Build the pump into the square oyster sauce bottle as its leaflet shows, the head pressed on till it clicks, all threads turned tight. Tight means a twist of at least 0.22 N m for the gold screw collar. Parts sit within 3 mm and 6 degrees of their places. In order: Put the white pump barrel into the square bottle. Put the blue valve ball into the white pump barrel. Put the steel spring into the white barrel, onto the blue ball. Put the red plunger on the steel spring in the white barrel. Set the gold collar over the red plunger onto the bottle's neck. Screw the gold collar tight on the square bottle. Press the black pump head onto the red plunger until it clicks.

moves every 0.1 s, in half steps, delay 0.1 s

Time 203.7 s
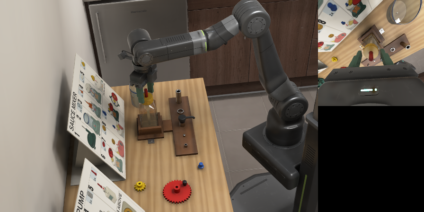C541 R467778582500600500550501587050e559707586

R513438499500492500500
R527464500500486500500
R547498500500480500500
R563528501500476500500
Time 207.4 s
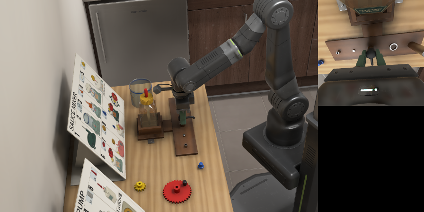C541 R499811581500600500495500600028e576701588

R499428502
R494410501
R484402501500498500500
R472404502
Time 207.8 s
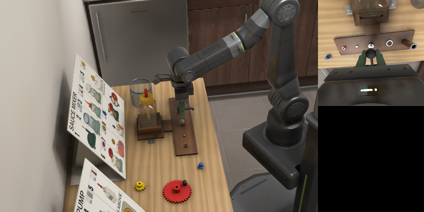C541 R498797581500600500495500600028e582700590

R456408503
R443414503
R432424502
R424434502
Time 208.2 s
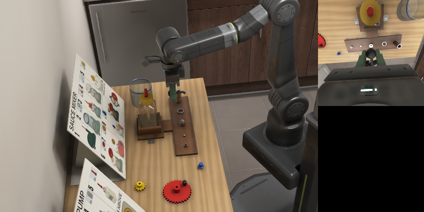C541 R487775582500600500494500600028e577701589

R422446503500498500500
R424462502
R440484501
R460502501
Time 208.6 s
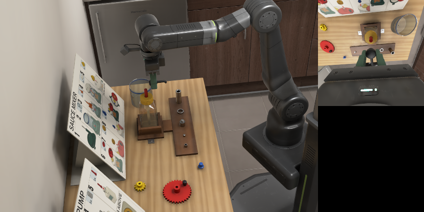C541 R473766582500600500493500600028e565704587

R482510502
R494510501
hold
R502500501
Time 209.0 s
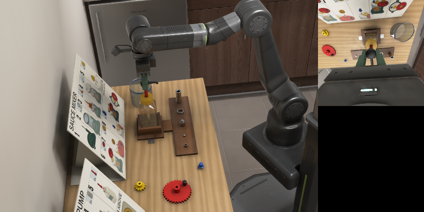C541 R467767582500600500493500600028e560706586

hold
hold
R503508502500504500500
R506518502500506500500
R504522501
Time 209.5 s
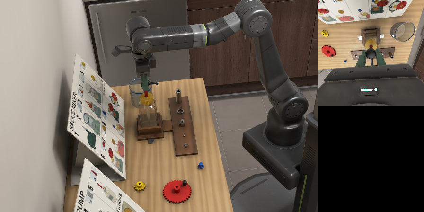C541 R467769582500600500496500600028e560706586

R502522501
R502526501
R502530501
R502530501
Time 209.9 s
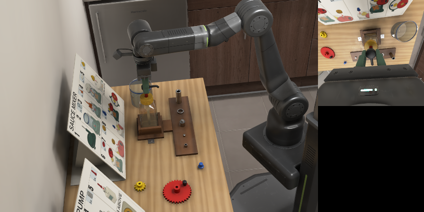C541 R467772582499600500496500600028e560706586

R502528501
hold
hold
R500518500
R500508500
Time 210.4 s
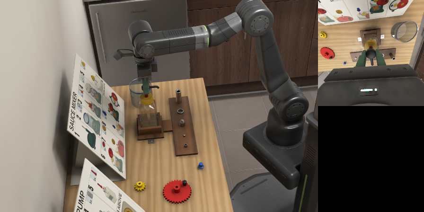C541 R467772582499600500496500600028e560706586

R502498501
R502488501
R502484501
R504486501
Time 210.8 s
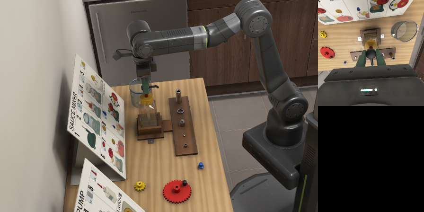C541 R467771582500600500496500600028e560706586

hold
R502494501
hold
hold
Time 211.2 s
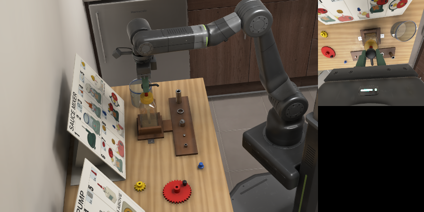C541 R467770582500600500496500600028e560706586

hold
R504504501
R503510500
R502510501
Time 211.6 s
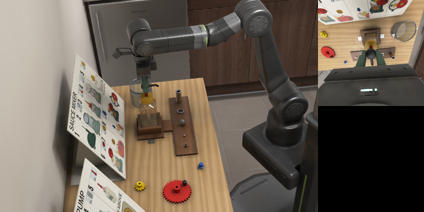C541 R467771582500600500496500600028e560706586

R502504501
R502502501
hold
hold
R502500501500500500512
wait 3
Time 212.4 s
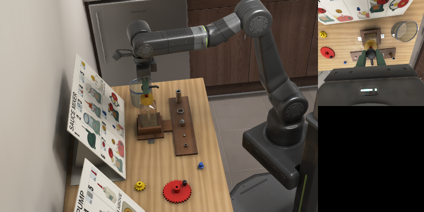C541 R467772582500600500496500600028e560706586

hold
hold
hold
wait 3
R504480501500500500530
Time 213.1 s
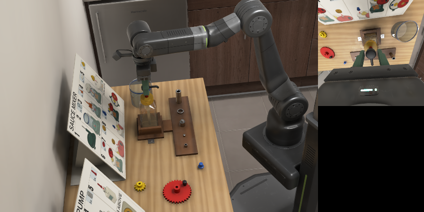C541 R467772582500600500496500600040e560706586

R506458502
R516434502
R526424502
R542434503
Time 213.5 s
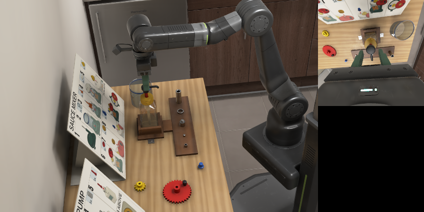C541 R469764582500600500496500600056e561706587

R551454505
R549472503
R538488503
R523496502
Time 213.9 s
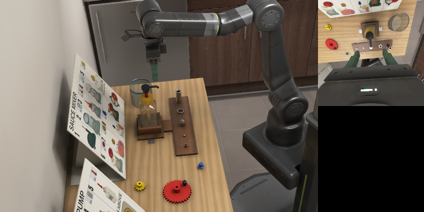C541 R478753583500600500496500600070e570703588

R513498502
hold
hold
hold
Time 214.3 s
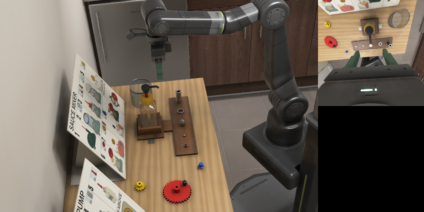C541 R481753583500600500496500600070e573702589

hold
hold
hold
hold
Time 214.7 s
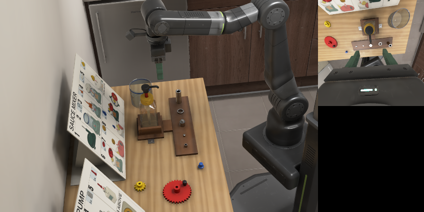C541 R481753583500600500496500600070e573702589

hold
hold
hold
hold
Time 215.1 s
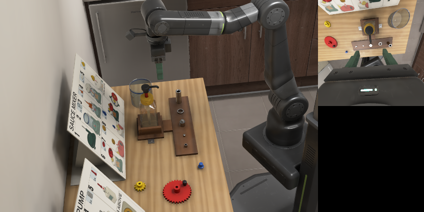C541 R481753583500600500496500600070e573702589

done
